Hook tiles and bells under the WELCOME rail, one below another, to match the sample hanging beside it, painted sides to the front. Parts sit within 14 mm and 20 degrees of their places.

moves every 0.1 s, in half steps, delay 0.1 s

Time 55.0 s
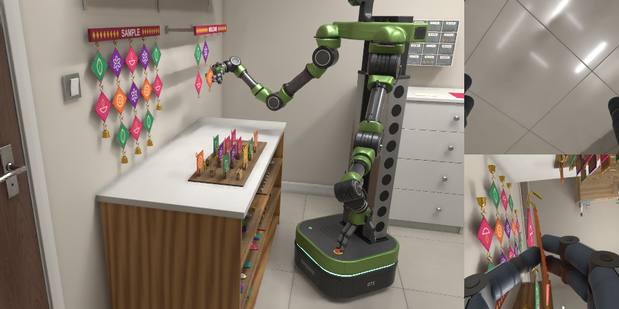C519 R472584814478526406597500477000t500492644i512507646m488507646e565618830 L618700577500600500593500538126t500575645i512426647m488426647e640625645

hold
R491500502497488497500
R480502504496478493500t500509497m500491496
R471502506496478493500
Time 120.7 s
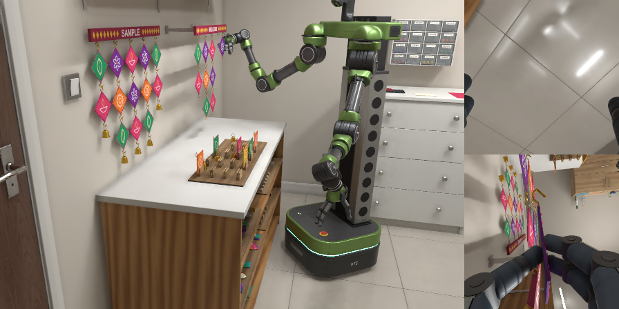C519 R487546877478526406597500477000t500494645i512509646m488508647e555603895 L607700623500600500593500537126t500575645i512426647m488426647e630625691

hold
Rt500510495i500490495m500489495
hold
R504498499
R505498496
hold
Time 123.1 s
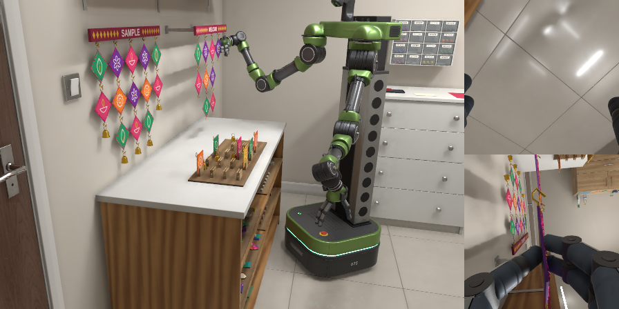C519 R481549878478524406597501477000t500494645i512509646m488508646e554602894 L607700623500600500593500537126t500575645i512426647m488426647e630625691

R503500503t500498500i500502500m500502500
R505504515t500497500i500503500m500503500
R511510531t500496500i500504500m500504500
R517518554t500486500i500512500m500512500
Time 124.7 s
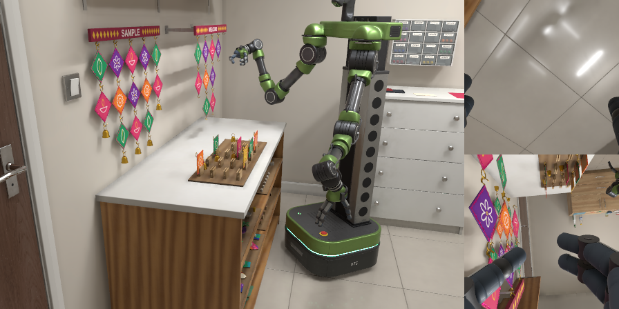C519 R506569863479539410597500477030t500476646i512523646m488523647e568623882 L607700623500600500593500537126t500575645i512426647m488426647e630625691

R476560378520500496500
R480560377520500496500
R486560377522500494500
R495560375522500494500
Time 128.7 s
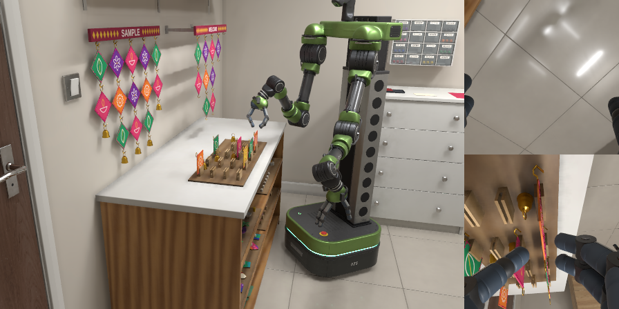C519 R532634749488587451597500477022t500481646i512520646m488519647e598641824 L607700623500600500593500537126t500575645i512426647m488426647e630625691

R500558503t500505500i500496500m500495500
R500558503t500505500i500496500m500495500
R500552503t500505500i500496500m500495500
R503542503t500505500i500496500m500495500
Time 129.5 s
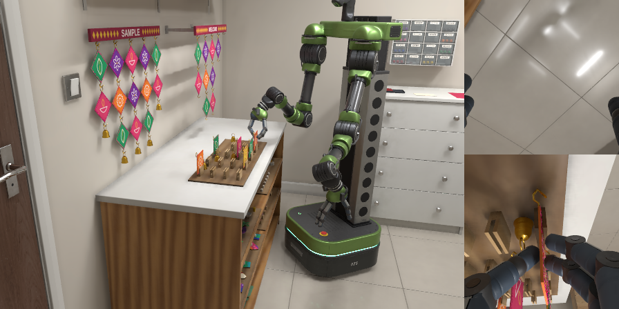C519 R532647749488587451597500477001t500491646i512511646m488508647e603643830 L607700623500600500593500537126t500575645i512426647m488426647e630625691

Rt500500499i500496500m500499499
R501496504t500500499i500495500
R500484503t500504498i500498499m500496498
R501464502t500510497i500496498m500493498
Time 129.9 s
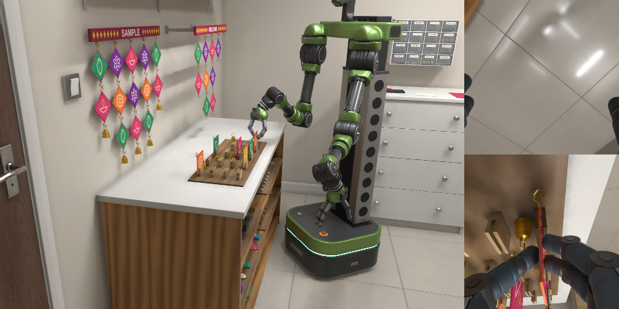C519 R532647750488587451597500477000t500491646i512508647m488508647e603643830 L607700623500600500593500537126t500575645i512426647m488426647e630625691

R501434502t500514494i500493496m500489496
R501408502t500514493i500491495m500488495
R500382503t500513494
R501368504i500490496
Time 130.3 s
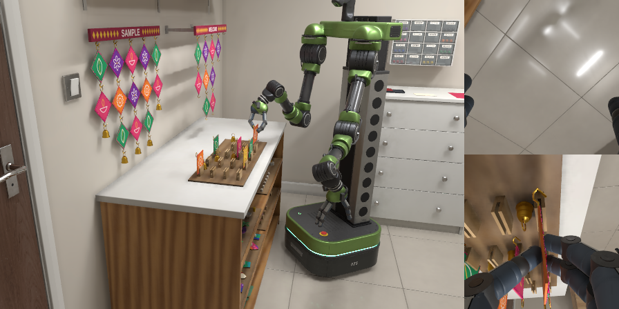C519 R532634750488586451597500477000t500494645i512509646m488507647e598641824 L607700623500600500593500537126t500575645i512426647m488426647e630625691

R495360512
R487364525
R468388554493500501500
R450418583489500502500
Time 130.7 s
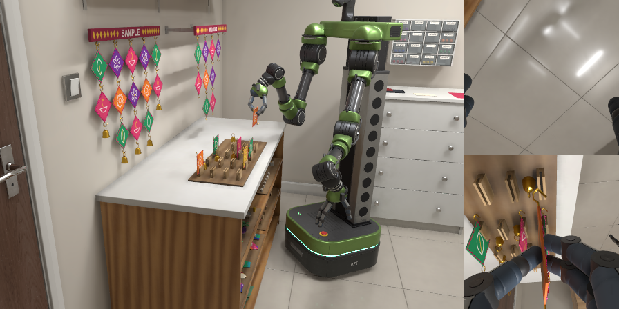C519 R530611753488586451597500477000t500494645i512508646m488507647e587634813 L607700623500600500593500537126t500575645i512426647m488426647e630625691

R436448609484500503500
R428466621483500504500
R426476625483500504500
R426480625483500504500
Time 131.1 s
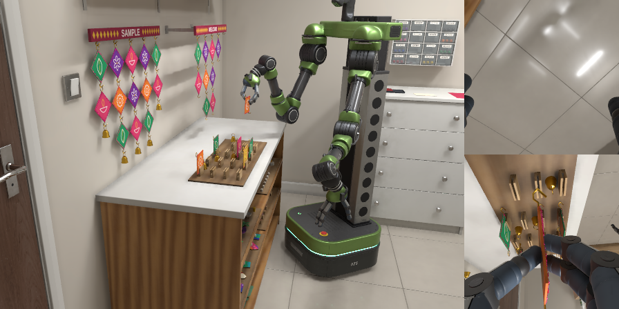C519 R518604771487581443597500477000t500494645i512508646m488507647e579634822 L607700623500600500593500537126t500575645i512426647m488426647e630625691

R427478624483500504500
R429480625483500504500
R431478628483500504500
R440478632483502504500
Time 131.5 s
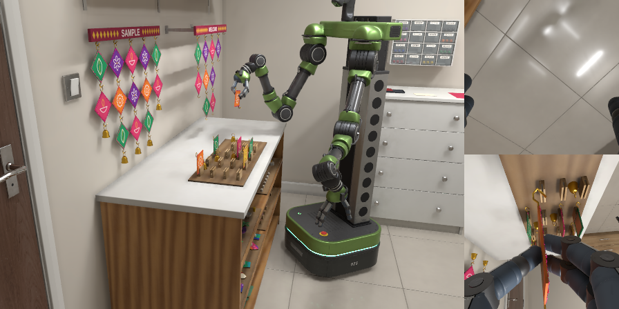C519 R506601791485574435597500477000t500494645i512508646m488507647e573634835 L607700623500600500593500537126t500575645i512426647m488426647e630625691

R448476635481502506500
R459476639481502506500
R472476641478500506500
R481474643476500505500
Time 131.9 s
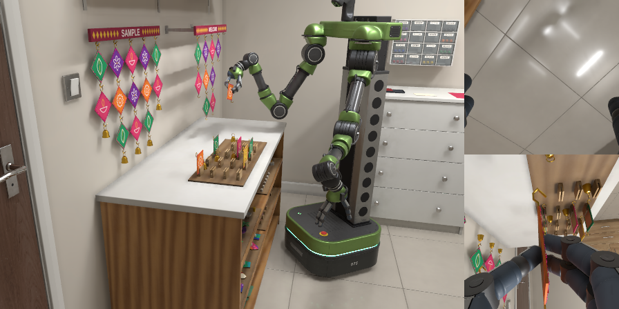C519 R498597814483566427597500477000t500494645i512508646m488507647e570633848 L607700623500600500593500537126t500575645i512426647m488426647e630625691

R495474644474500507500
R504474645474500507500
R514472644477500507500
R521472643476500505500
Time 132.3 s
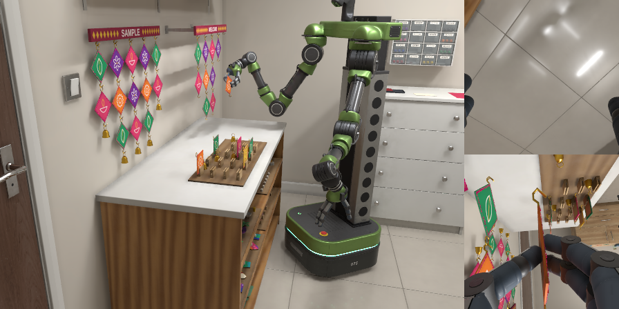C519 R498592837481554418597500477000t500494645i512508646m488507647e572633862 L607700623500600500593500537126t500575645i512426647m488426647e630625691

R524472641477500507500
R523474639476500505500
R506474635474500507500
R484476628474500507500
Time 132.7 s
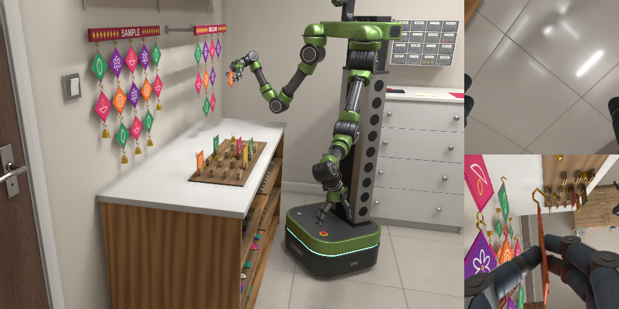C519 R501587860479542412597500477000t500494645i512508646m488507647e575631875 L607700623500600500593500537126t500575645i512426647m488426647e630625691

R454478603474500507500
R434484576478500506500
R430490547483500504500
R441494527489500502500
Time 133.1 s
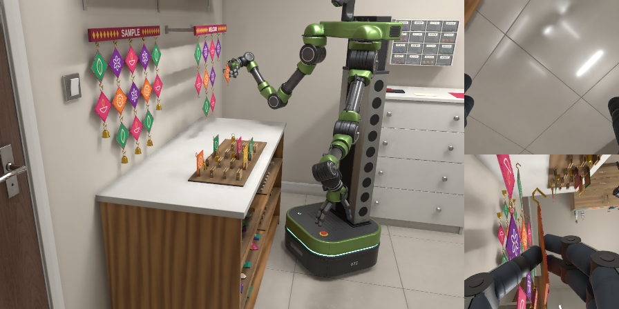C519 R492584875478529407597500477000t500494645i512508646m488507647e571625882 L607700623500600500593500537126t500575645i512426647m488426647e630625691

R465496512
hold
hold
R500498500
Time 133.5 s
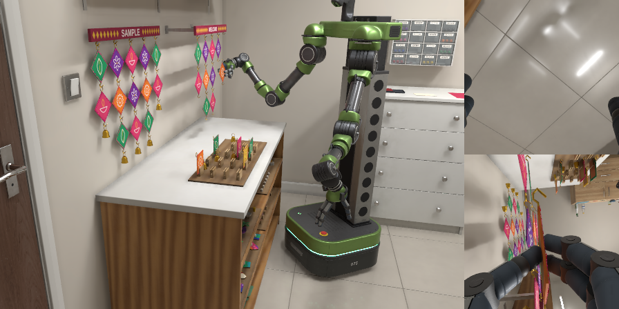C519 R487584877478526406597500477000t500494645i512508646m488507647e569623883 L607700623500600500593500537126t500575645i512426647m488426647e630625691

hold
hold
R493498501498492504500
R481496503497484508500
R471498504497484508500
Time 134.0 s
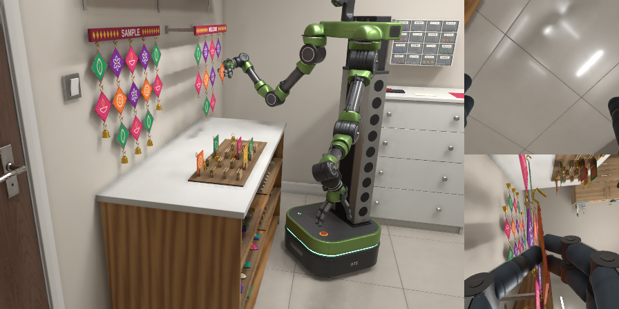C519 R486584877480525405598501479000t500494645i512508646m488507647e568622884 L607700623500600500593500537126t500575645i512426647m488426647e630625691

R468500506498490504500
R477506504t500511495
R487508503
R494512502
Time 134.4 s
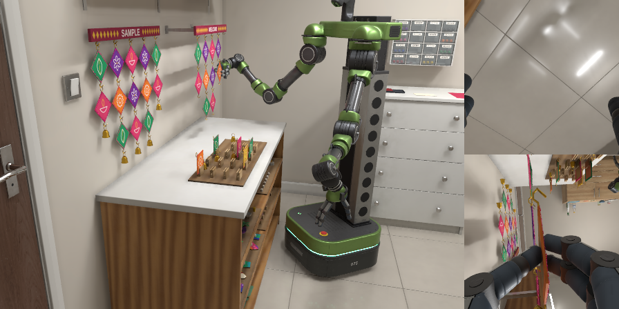C519 R481584877485524404599503485000t500493645i512508646m488507647e564619885 L607700623500600500593500537126t500575645i512426647m488426647e630625691

R494512502
R496510501
hold
hold
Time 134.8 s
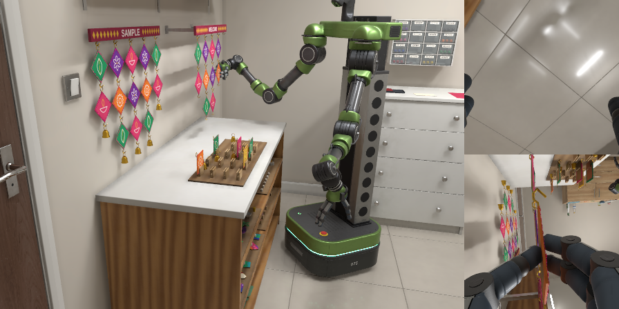C519 R480586878485524404599503485000t500493645i512508646m488507647e564619885 L607700623500600500593500537126t500575645i512426647m488426647e630625691

hold
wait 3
R504498499
hold
hold
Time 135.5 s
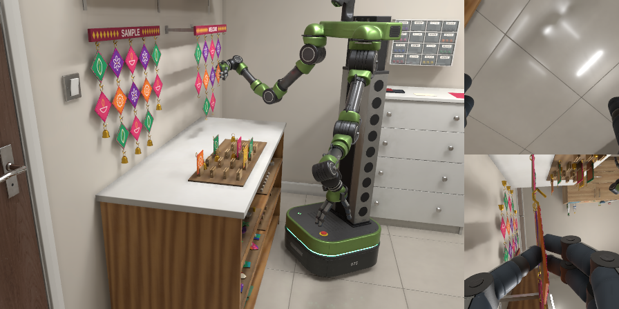C519 R480587877485524404599503485000t500493645i512508646m488507647e565620885 L607700623500600500593500537126t500575645i512426647m488426647e630625691

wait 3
Rt500506498i500495498m500494498
R503500500t500501500i500499500m500499500
Rt500499500i500502500m500502500
R503502503t500497500i500503500m500503500
